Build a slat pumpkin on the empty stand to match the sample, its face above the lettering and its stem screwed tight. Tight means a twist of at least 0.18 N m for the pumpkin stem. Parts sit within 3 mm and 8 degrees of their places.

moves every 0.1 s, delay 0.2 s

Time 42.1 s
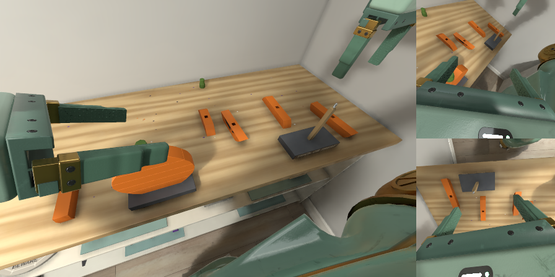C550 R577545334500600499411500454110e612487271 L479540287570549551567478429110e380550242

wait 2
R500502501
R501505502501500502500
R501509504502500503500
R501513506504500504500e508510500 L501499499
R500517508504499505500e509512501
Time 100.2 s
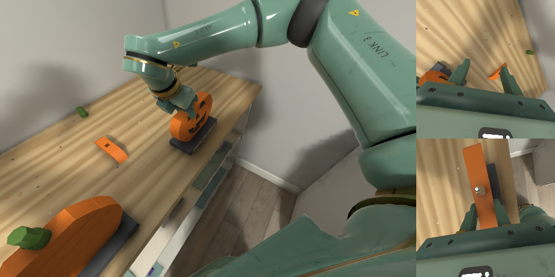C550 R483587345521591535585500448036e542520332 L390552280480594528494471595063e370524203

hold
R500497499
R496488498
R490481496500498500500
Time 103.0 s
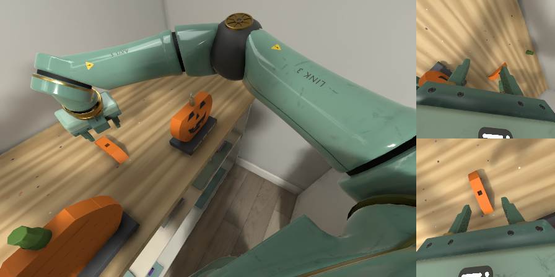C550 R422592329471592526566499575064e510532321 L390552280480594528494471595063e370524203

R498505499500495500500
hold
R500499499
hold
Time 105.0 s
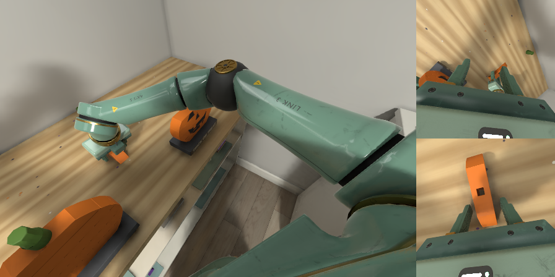C550 R421615328467592523557500582034e509546321 L390552280480594528494471595063e370524203

R501498500
R505486501
R509473502500502500500
R516467504500508500500
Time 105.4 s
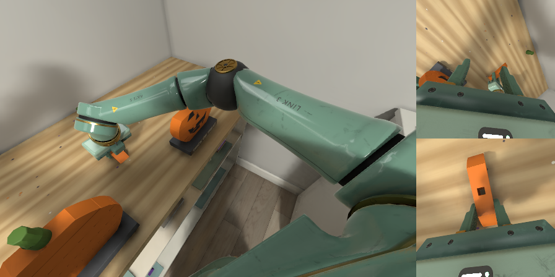C550 R422613328467592523557500582033e510544321 L390552280480594528494471595063e370524203

R522468505499515500500
R524471507499519500500
R525473507500520500500
R525475507500520500500
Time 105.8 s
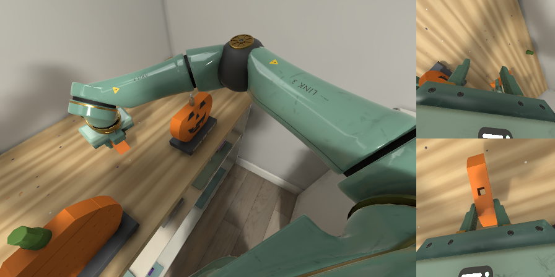C550 R429600331471591528571501571033e516535325 L390552280480594528494471595063e370524203

R526476507500520500500
R527477507500521499500
R528478507500521499500
R528478507500520500500
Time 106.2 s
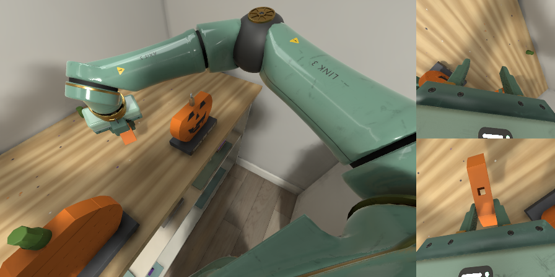C550 R438591333479591535586501551033e520529327 L390552280480594528494471595063e370524203

R529479507500520500500
R529479507500521500500
R529479507500521499500
R530480506499520499500
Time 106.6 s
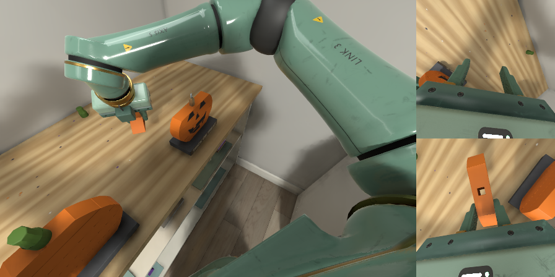C550 R450582336489591539597501524033e526521328 L390552280480594528494471595063e370524203

R530481506499520500500
R530481507500520500500
R531481507500521499500
R531482506500521499500
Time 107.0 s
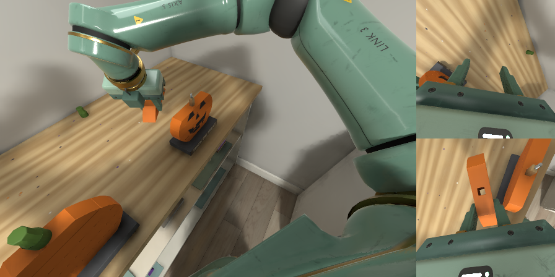C550 R464573340502592540600501492033e534514328 L390552280480594528494471595063e370524203

R532483506500521500500
R532485507500520500500
R531488506500519499500
R525494505500515499500
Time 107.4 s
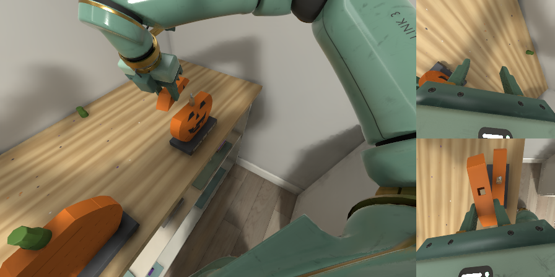C550 R477567343514592538593501464033e541509328 L390552280480594528494471595063e370524203

R517499503500511500500
R509501502500506500500
hold
hold
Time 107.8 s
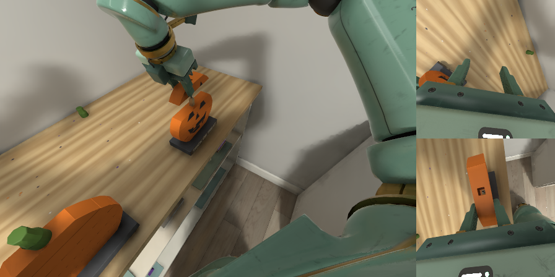C550 R484565344520592535586501449033e545508329 L390552280480594528494471595063e370524203

hold
R499504501500501500500
R497510502
R497513502
R499511501
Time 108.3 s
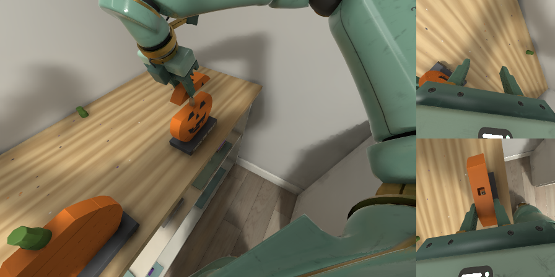C550 R484566344521592535586500448033e545508329 L390552280480594528494471595063e370524203

R500506499
R501502499
hold
hold
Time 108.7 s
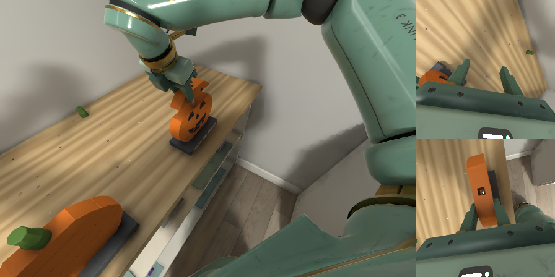C550 R483571345521592534585500448033e544511330 L390552280480594528494471595063e370524203

R500502499
R500506499500499500500
R500510499
R501512500
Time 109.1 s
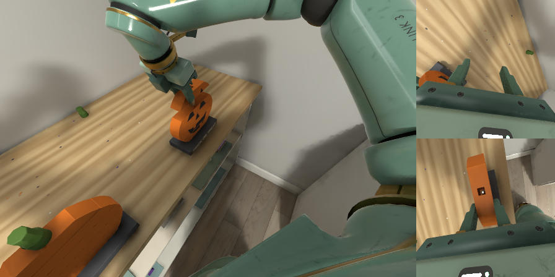C550 R483572345521592534586500448033e544512330 L390552280480594528494471595063e370524203

R501514500
R500516499
R500513499
R500507499
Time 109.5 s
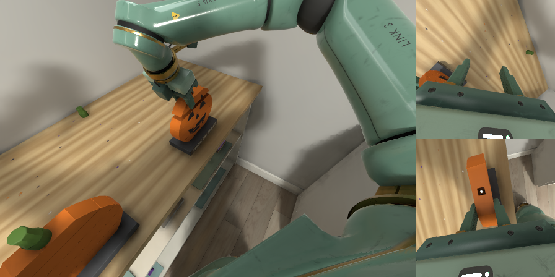C550 R483578345520592535586500449033e544515331 L390552280480594528494471595063e370524203

hold
hold
hold
R500500500499500501531
hold
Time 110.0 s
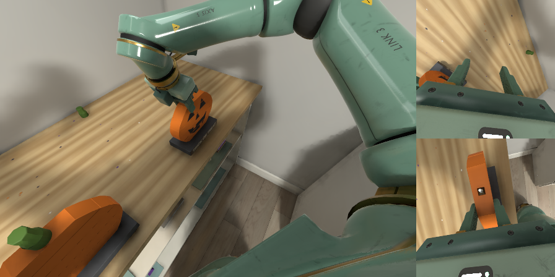C550 R483580345521591535586500449033e543516332 L390552280480594528494471595063e370524203

hold
hold
R501494499 L498500496500498499500
R501484499 L494501490500493498500
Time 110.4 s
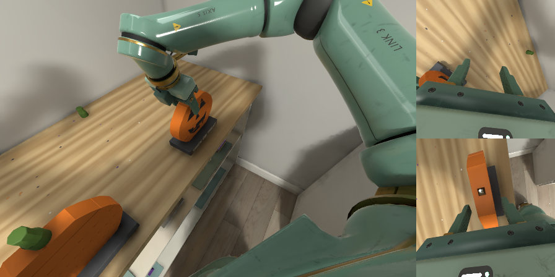C550 R483580345520592534586500449064e544517332 L390552280480594528494471595063e370524203

R501472497 L489502482501488498500
R501462494498499501500 L484504475501485497500
R503459489497498501500 L482505472500483496500
R505462482496498501500 L481504472500481496500
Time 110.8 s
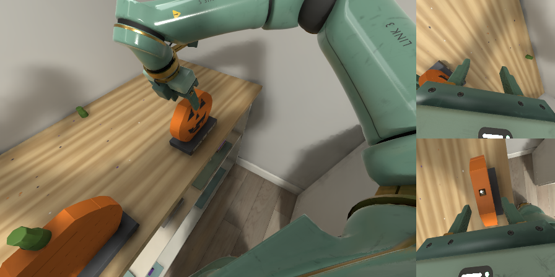C550 R483572344520592534586500449064e545511330 L387553275479594526482470594063e370525196

R506472479497499502500 L481504472500481496500
R507485480497499501500 L482505472501481496500
R505495485 L481505472501481497500
R503499493499500500500 L481504472500481497500
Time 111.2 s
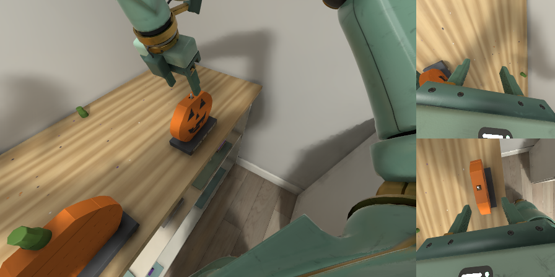C550 R485558337516594530587501451064e549504328 L378555263479595521456471585063e371530185

L481504472500481497500
L481504472500482498500
L482505472501482498500
L481505472501481498500
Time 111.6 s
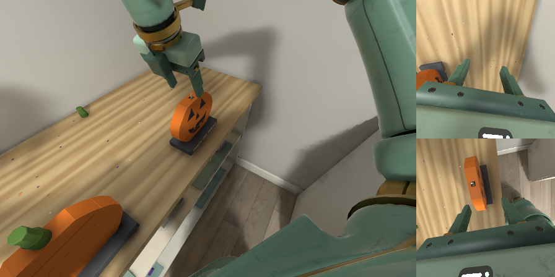C550 R486558335516594529587500451064e550504327 L370557252478596517433472569063e374534175

L481504472501481499500
L481504472500481499500
L482504472500481499500
L482505472501481499500
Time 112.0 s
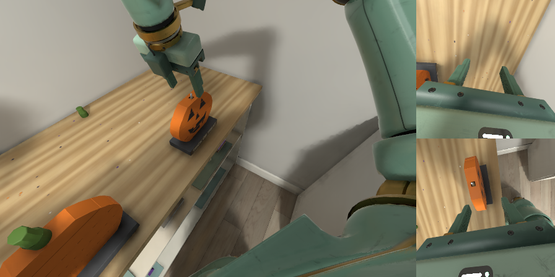C550 R486558335516594529587500451064e550504327 L362559240476596512416473548063e377538167

L484504476501484499500e507509487
L488502482501488499500
L493501489500492500500
L497500495
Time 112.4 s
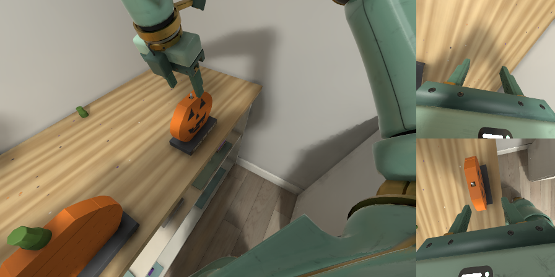C550 R486557335516594529587500451064e550504328 L355560230476597508407474525063e380541162

hold
hold
hold
B501499499
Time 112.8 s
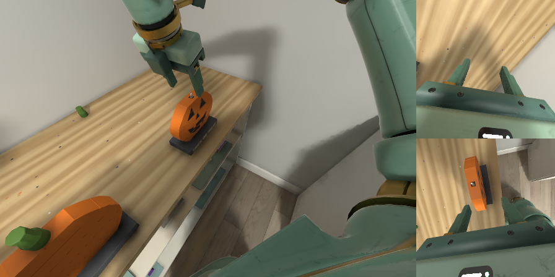C550 R487557335516594529587500451064e550504327 L354560228475597507406474521063e381541161

B503497494
R500500500 B507493488
B511489481
B514485475
B517481470
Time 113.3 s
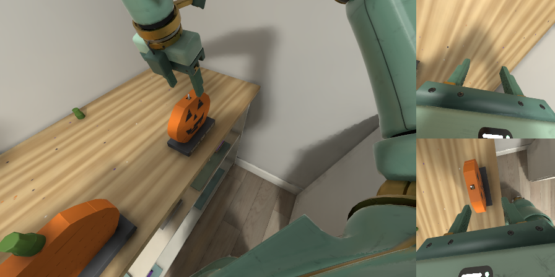C550 R486557335516594529587500451064e551504328 L354560228475597507406474521063e381541163

B520478465
B523476461
B525474457
B526472455
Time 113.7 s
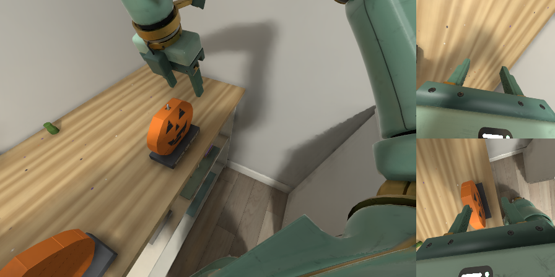C550 R486557335516594529587500451064e552504329 L354560228475597507406474521063e381541165

B526471453
B526471453
B526472454
B526472455
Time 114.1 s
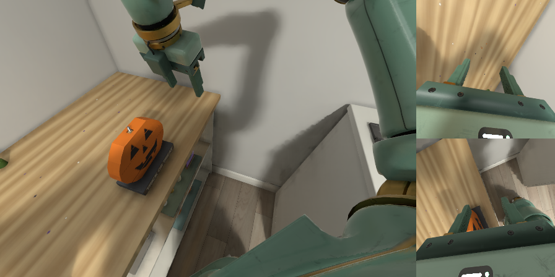C550 R486557334516594529587500451064e550504327 L354560228475597507406474521063e381541161

B525474457
B523476461
B520478465
B517481470
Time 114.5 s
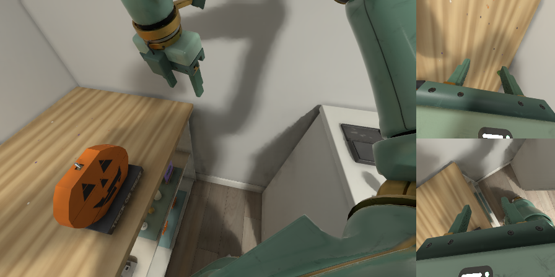C550 R486557334516594529587500451064e552504328 L354560228475597506406474521063e381541164

B514485475
B511489481
B507493488
hold
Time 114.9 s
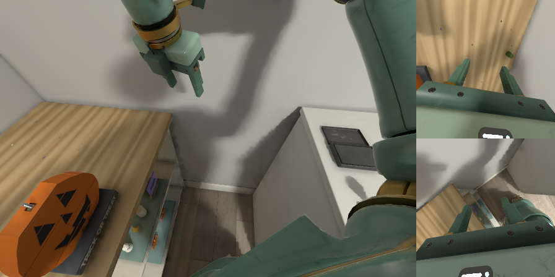C550 R486557334516594529587500451064e549504327 L354560228475597506406474521063e381541160

hold
hold
hold
hold
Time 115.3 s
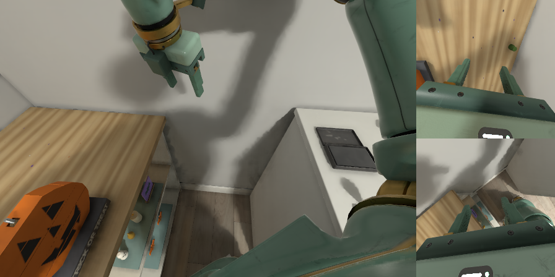C550 R486557335516594529587500451064e550504327 L354560228475597507406474521063e381541161

hold
hold
L495503501501495499500
L489506502502490498500
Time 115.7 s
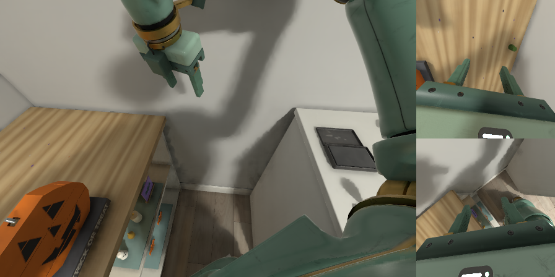C550 R486557334516594529587500451064e550504327 L354560228475597507406474521063e381541161

L484509503503486497500
L481511504503483496500
L479512505504481496500
L479512505504481497500
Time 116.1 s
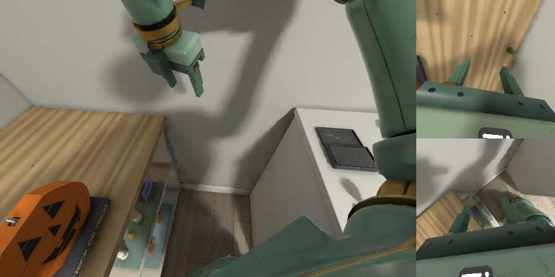C550 R486557334516594529587500451064e550504327 L349563229478597506403477505063e380541163

L479512504503481497500
L479512504503481496500
L479512504503480496500
L479512504503480497500
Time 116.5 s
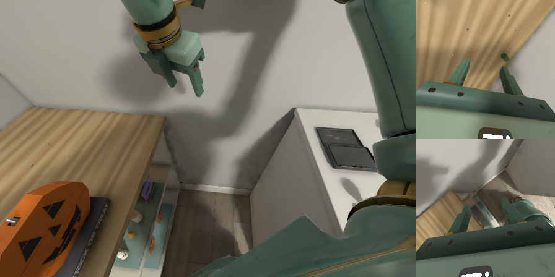C550 R486557334516594529587500451064e550504327 L340569231482598504404483478063e378539166

L479513504502481497500
L479513504502481497500
L480513505502481497500
L480513505502480497500
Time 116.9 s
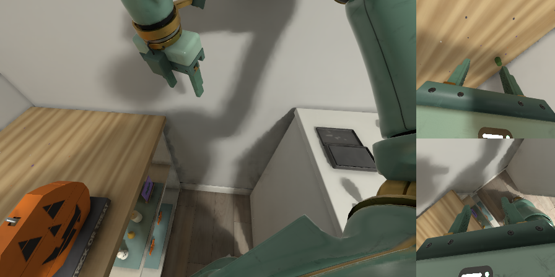C550 R486557334516594529587500451064e550504327 L331574233487599503413490451063e375538171

L480513504502480497500
L480514504502480498500
L480514504501481498500
L481515504501481497500
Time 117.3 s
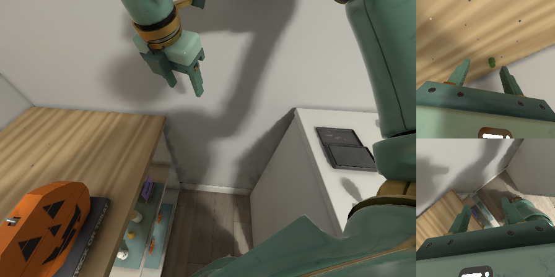C550 R486557334516594529587500451064e550504327 L323579235490599503428495431063e373537176

L481515504501480497500
L481516503501480497500e495497522
L482516503500480498500e495497524
L482516503500480498500
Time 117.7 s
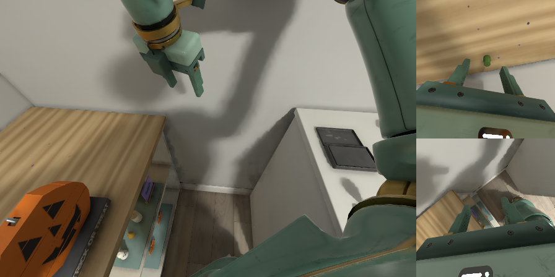C550 R486557334516594529587500451064e550504327 L315586236494600502450498414063e371536185

L484517503500481498500
L486518502500482498500
L490515502500485498500
L493511501500489499500
